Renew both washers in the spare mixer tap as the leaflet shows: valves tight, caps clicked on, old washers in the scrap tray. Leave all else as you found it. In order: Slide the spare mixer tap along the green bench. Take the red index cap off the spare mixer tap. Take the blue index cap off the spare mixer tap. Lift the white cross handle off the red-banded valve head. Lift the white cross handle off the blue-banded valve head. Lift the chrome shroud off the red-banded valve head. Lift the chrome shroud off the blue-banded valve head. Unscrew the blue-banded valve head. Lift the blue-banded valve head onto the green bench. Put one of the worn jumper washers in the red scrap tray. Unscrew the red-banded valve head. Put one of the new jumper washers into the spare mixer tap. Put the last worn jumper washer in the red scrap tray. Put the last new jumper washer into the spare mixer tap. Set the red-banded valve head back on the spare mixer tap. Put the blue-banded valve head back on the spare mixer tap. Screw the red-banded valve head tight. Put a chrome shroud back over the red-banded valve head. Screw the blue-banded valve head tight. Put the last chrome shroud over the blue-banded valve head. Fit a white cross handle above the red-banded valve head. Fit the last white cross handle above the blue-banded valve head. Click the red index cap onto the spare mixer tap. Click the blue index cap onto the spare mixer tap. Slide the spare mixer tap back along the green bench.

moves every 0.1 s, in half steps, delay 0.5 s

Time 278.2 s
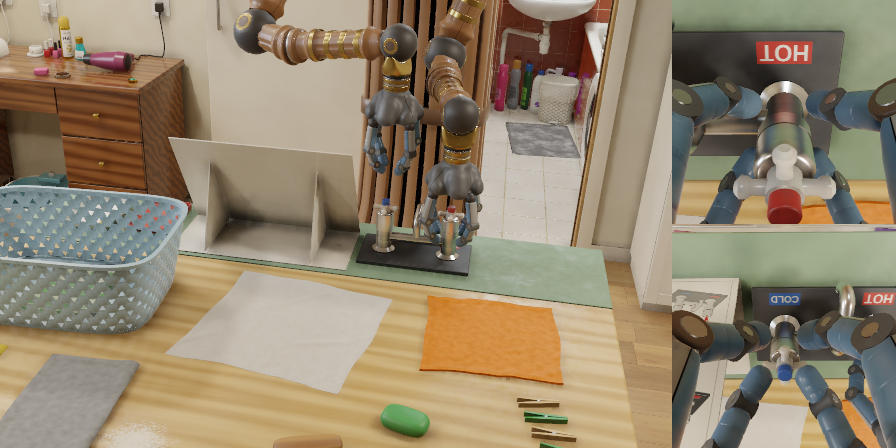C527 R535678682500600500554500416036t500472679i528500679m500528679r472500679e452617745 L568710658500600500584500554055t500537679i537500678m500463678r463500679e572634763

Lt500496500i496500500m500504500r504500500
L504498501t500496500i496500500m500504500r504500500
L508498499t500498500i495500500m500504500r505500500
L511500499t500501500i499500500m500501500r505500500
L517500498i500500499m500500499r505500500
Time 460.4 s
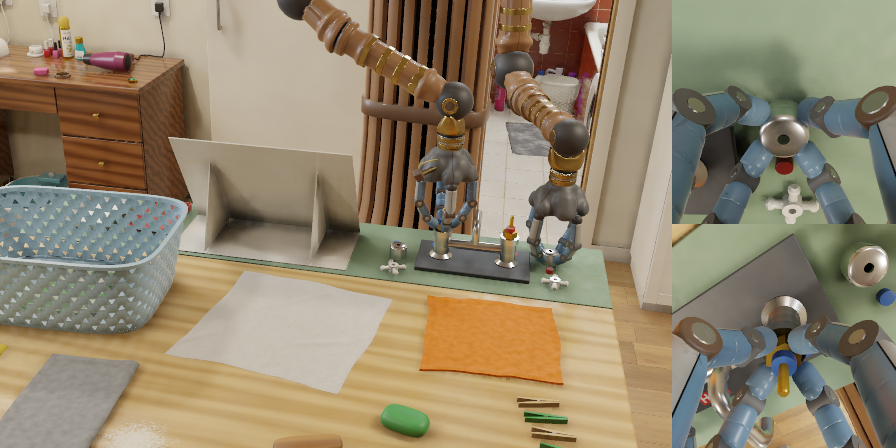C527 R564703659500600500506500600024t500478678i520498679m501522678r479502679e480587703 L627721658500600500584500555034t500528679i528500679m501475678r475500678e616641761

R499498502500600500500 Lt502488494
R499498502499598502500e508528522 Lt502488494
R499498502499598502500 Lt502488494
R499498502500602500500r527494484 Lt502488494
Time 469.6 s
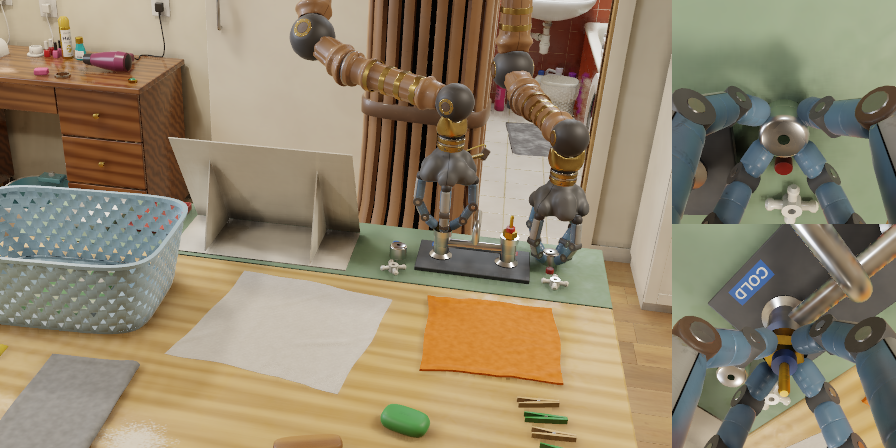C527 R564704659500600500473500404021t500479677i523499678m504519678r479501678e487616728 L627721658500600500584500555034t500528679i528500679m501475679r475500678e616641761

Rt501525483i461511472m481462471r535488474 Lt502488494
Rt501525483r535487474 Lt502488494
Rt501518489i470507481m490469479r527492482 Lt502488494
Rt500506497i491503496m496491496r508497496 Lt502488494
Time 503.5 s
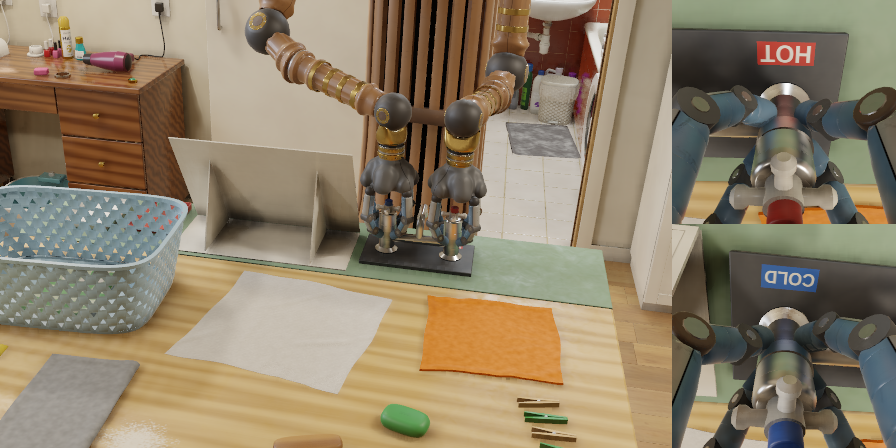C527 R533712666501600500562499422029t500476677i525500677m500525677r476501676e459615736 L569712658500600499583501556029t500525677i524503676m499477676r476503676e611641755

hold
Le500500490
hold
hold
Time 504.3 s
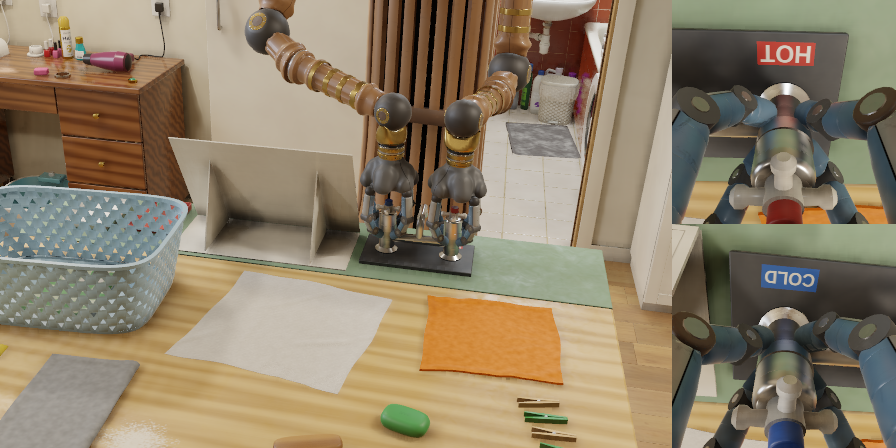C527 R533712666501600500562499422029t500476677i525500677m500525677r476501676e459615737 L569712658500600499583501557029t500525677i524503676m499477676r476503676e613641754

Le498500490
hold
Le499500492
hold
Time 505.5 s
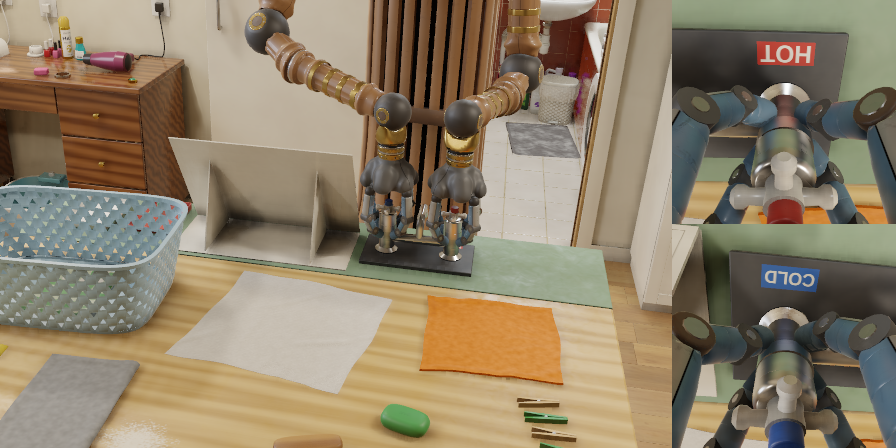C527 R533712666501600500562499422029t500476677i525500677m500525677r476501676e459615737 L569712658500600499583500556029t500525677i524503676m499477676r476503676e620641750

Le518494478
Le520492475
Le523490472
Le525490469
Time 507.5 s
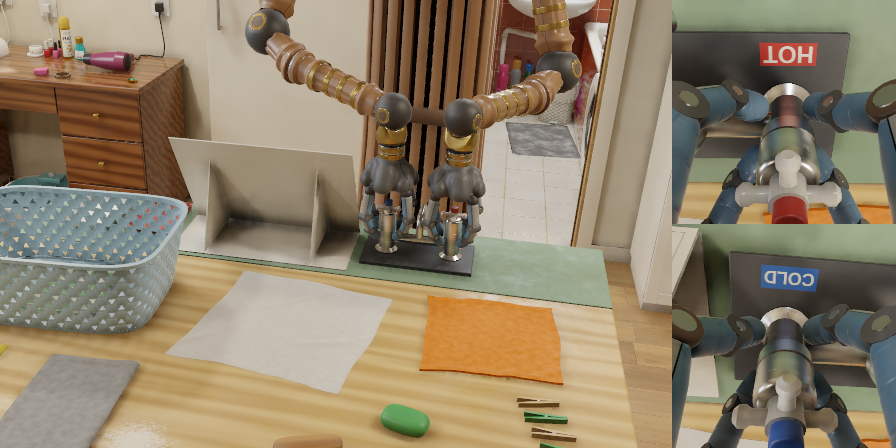C527 R533712666500600500561500421049t500466678i535500678m500534678r466501678e460615736 L569712658500600500584500555049t500535678i533502678m499467678r466501678e639635736

R499428502e482482488 L499428504
R502424504e483482486 L499424504
R499424507 L504426501
R498428512 L510430500
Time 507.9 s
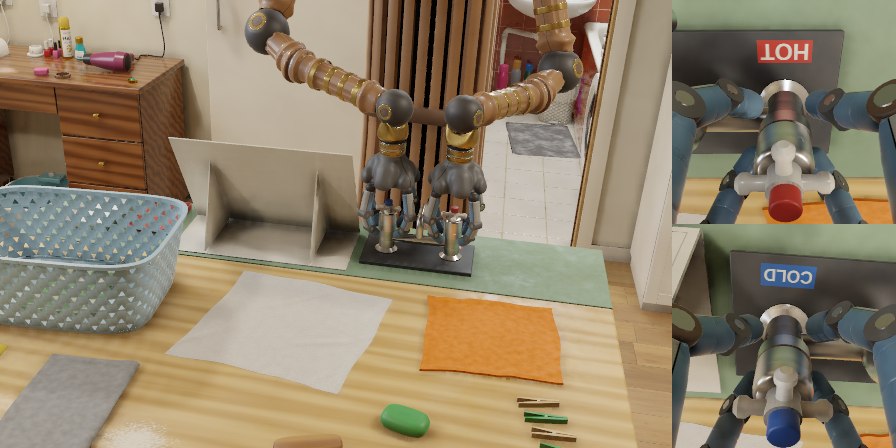C527 R533709666500600500560500420052t500464679i537500679m500536678r464500679e459615736 L569708658500600500584500554052t500536679i536500679m500464678r464500679e640635736

R500438528 L528438500
R502450551 L548450498
R503464572e477506528 L569464495
R503474585e476510535 L580474493
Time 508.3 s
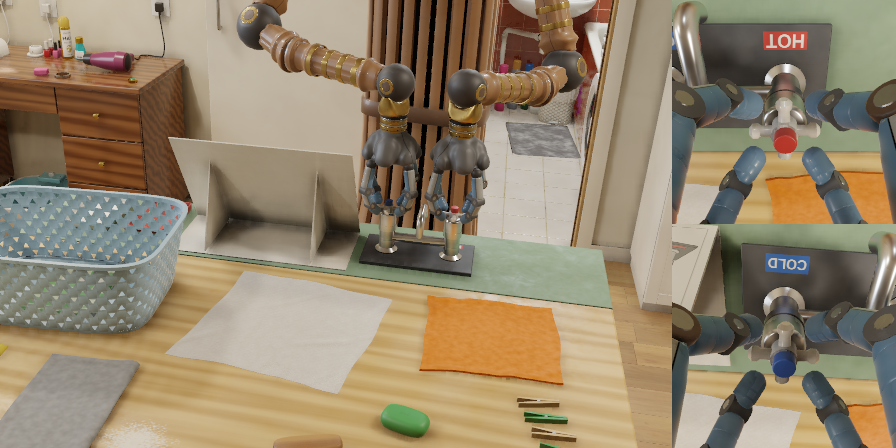C527 R533694666500600499560499420053t500464679i536500679m500536678r464500679e454611734 L569693658500600500584501554052t500536679i536500679m500464679r464500679e641634734

R501486584503500500500 L582484492
R500492575 L570490493
R501496555 L549494497
R499498536 L530496498
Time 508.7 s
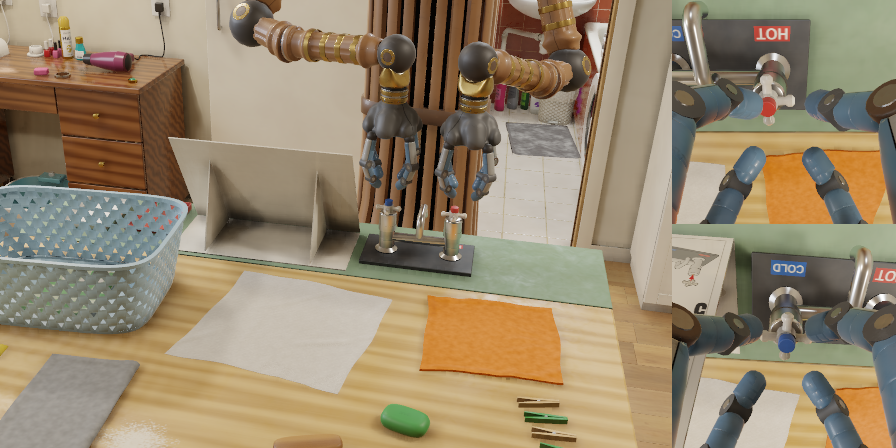C527 R533680672500600499560499420053t500464679i536500679m500536678r464500679e450610736 L576680657500600499584501555052t500536679i536500679m500464679r464500679e644633733

R498500519 L514498499
hold
hold
R500498503
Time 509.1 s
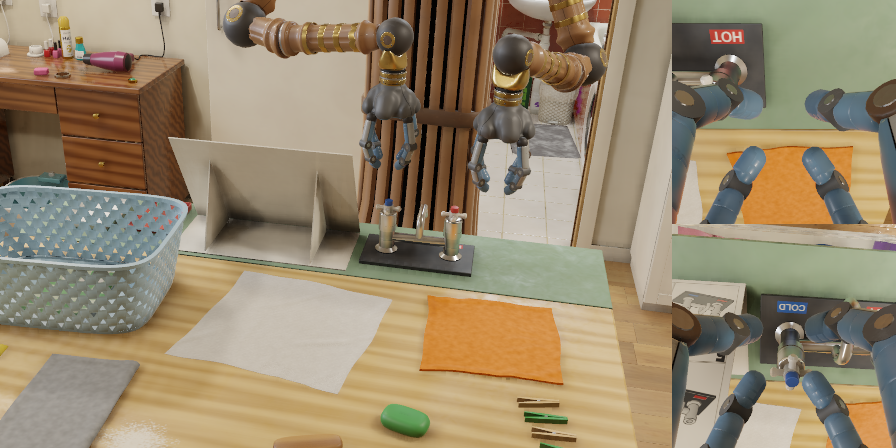C527 R533676689500600499560499420053t500464679i536500679m500536678r464500679e445613745 L593676656499600500584501554052t500536679i536500679m500464679r464500679e655630737

hold
hold
R499500504
hold
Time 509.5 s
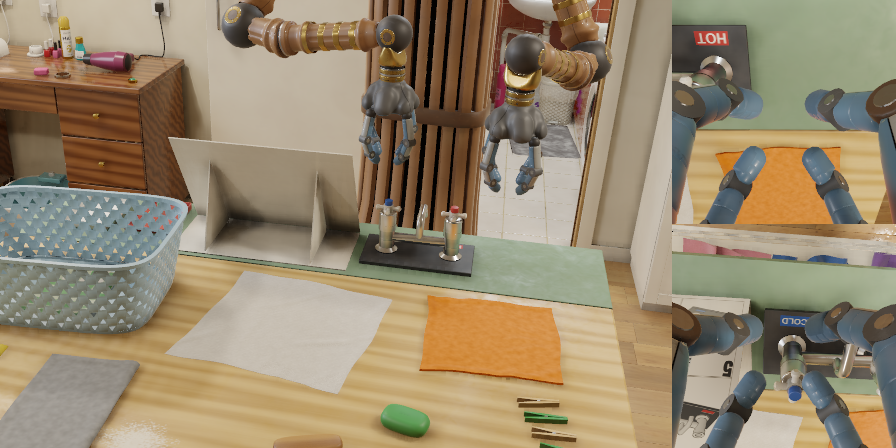C527 R533676694500600500560500420053t500464679i536500679m500536678r464500679e444614748 L597676655500600500584500554052t500536679i536500679m500464679r464500679e657629737

hold
hold
hold
hold
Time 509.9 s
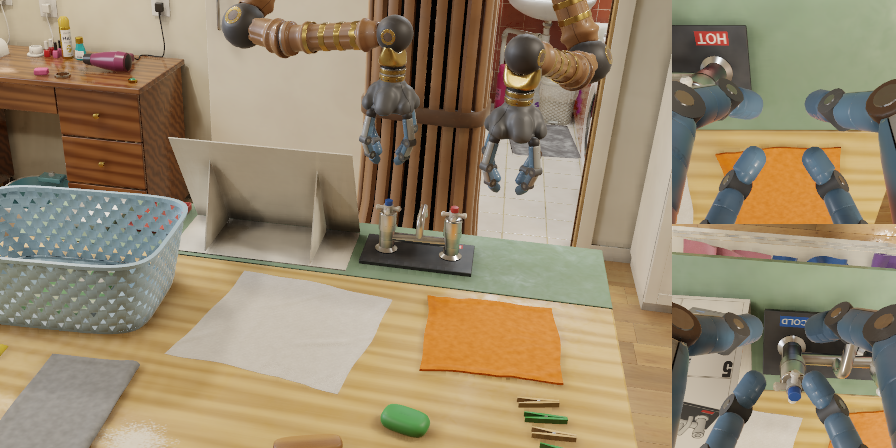C527 R533676694500600500560500420053t500464679i536500679m500536678r464500679e444614747 L597676655500600500584500554052t500536679i536500679m500464679r464500679e657629737

hold
hold
hold
hold
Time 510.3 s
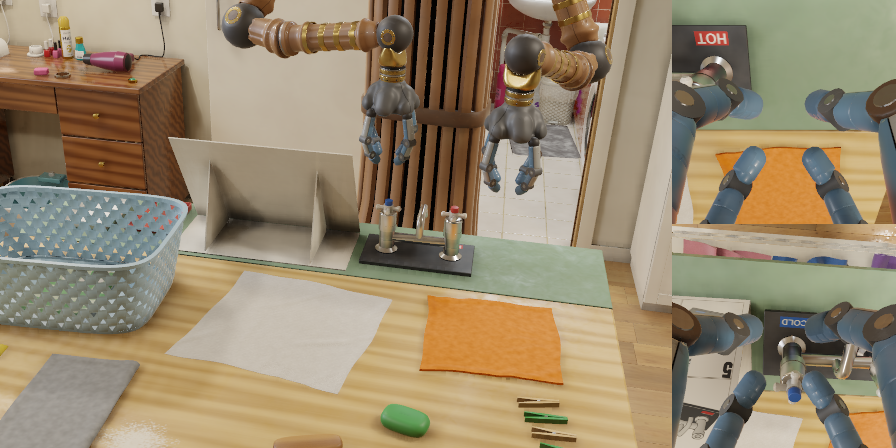C527 R533676694500600500560500420053t500464679i536500679m500536678r464500679e444614747 L597676655500600500584500554052t500536679i536500679m500464679r464500679e657629737

done
